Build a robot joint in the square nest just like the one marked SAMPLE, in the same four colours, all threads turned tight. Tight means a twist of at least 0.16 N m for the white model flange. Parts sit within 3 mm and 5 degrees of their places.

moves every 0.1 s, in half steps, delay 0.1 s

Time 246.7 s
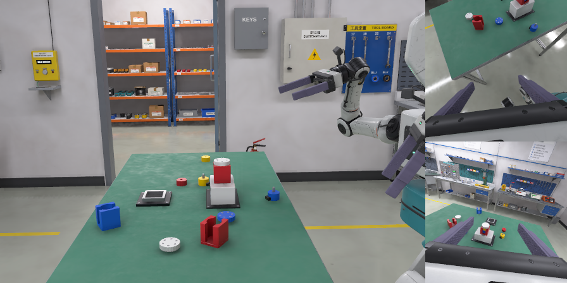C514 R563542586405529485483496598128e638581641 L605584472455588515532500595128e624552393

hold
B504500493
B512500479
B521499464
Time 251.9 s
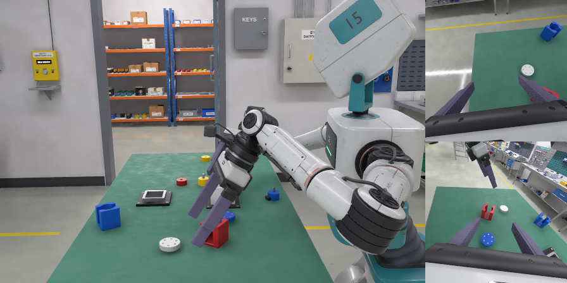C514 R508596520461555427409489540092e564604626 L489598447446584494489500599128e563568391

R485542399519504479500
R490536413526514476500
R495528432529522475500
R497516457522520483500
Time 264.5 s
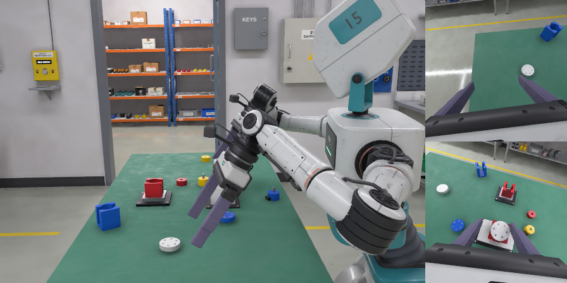C514 R503596560442581491483499599080e559575631 L489599446446584494489500599128e563568391

R522530499498502487500
hold
R520528498
R520520498e500500500 L500488500e499488502
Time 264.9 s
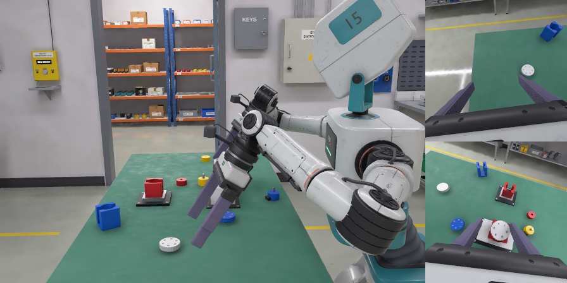C514 R504596560441580492482497598081e560575631 L489599447446584494489500599128e563568391

R520506498e499486497 L500474500e499474502
R519484499e499470497 L502460501e500458500
R513460498e496454495 L502450501e500450500
R503444495e494448494 L501444498e496450502
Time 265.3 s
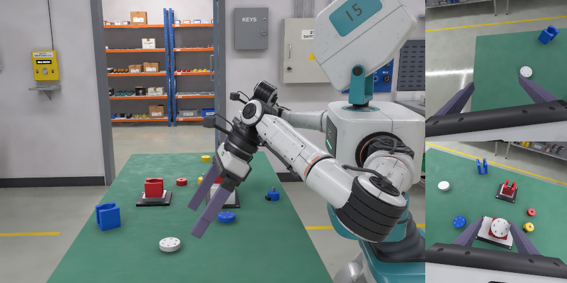C514 R506593561445583491483499599080e560572631 L489592447446584494489500599128e563563391

R501448498e494450494 L501448498e497454501
R500454500e498454499 L500454500e499456502
R500466500e500464500 L500466500e500464500
R500466500e500464500 L500466500e500464500
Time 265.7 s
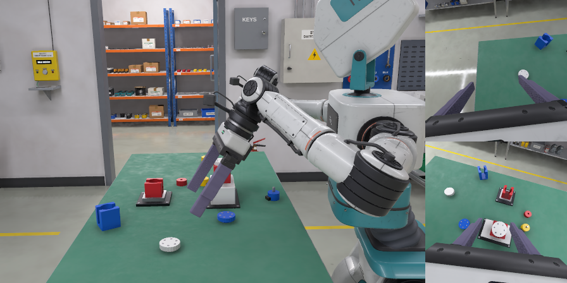C514 R506582560446584491484500599080e559561631 L489581447446584494489500599128e562552391

R498468499e502464501 L500468500e503460499
R499478502e503472502 L500476500e503468499
Le503484499
R500500500
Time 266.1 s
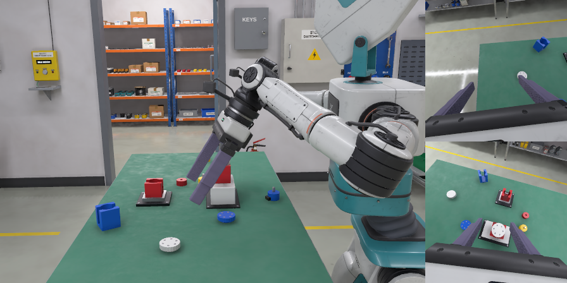C514 R506576560446584491484500599080e560553631 L489575447446584494489500599128e563545391

hold
hold
hold
R510508499498506496484e502490504
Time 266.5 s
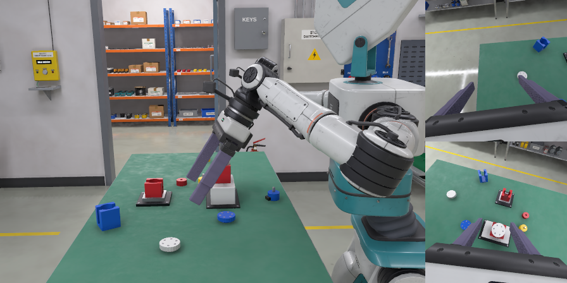C514 R506576560446584491484500599080e560553631 L489575447446584494489500599128e563544391

R522516499492514490500e506482506
R538528502487528483500e507488508 L500500500
R556540503484538477500e509486512
R565548503483544474500e508492510
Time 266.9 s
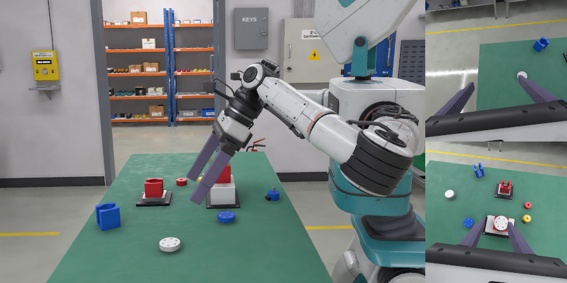C514 R513581560453588493500508600064e561551632 L489575447446584494489500599128e563544391

R566548502484548472500e507490508 Le500500500
R566548502484550472500e506494506
R568548503487550471500e503502502
R569550501491550472500e501496505
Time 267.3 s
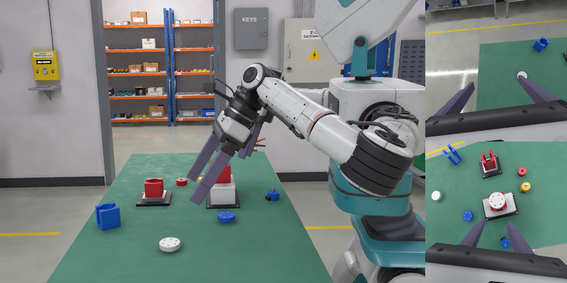C514 R527592561469595495538517591064e562549634 L489575447446584494489500599128e563544391

R569550501493550473500e502500504
R566548502495550474500
R566550502496550475500
R557550501499546478500
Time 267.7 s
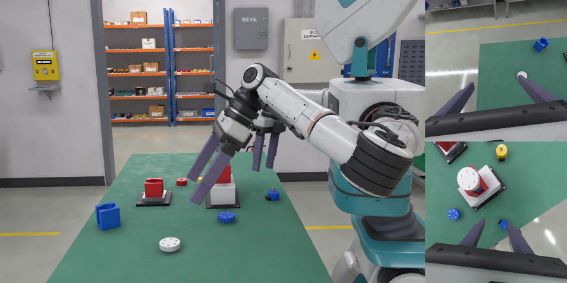C514 R542603561488599499572510568064e563550635 L489575447446584494489500599128e563544391

R548546500501538482500
R531536499500524488500
R514524499500510493500
R506514501500504496500
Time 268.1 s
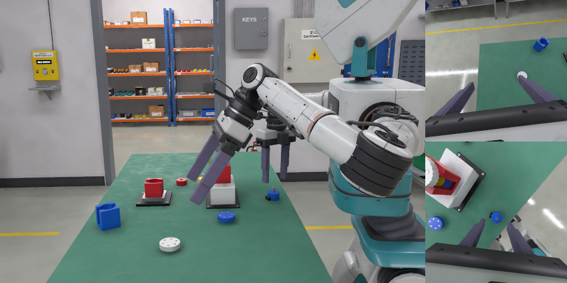C514 R551612561499600500587501549064e563556634 L489575447446584494489500599128e563544391

R502506501
R500504500
hold
hold
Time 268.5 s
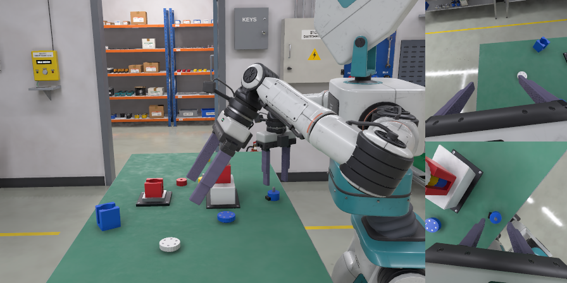C514 R552614561500600500588500548064e563557634 L489575447446584494489500599128e563544391

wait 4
R496506502499508502500
R493512505499516502500
R494524506500514500500
R495534504500510500500
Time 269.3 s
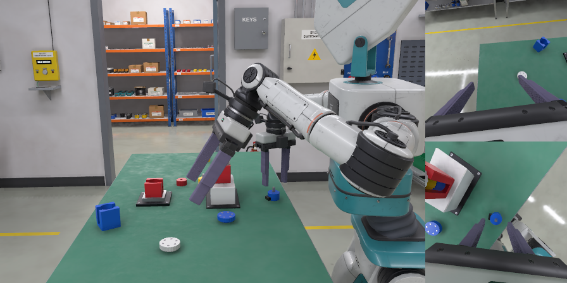C514 R551615562500600500590501543064e564558635 L489575447446584494489500599128e563544391

R498532503
R499520502
R500510500
hold
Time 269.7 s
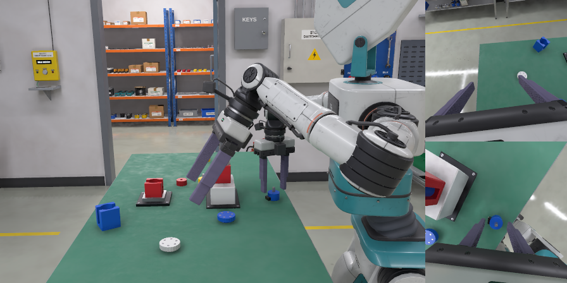C514 R550621562500600500592500539064e566561636 L489575447446584494489500599128e563544391

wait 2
R500500500500500500460
R500500500500500500460
R500500500500500500460
hold
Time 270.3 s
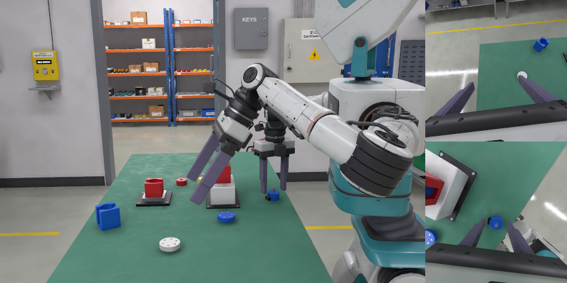C514 R550621562500600500592500539063e566561636 L489575447446584494489500599128e563544391

R500500500500500500460
R500500500500500500468
hold
hold
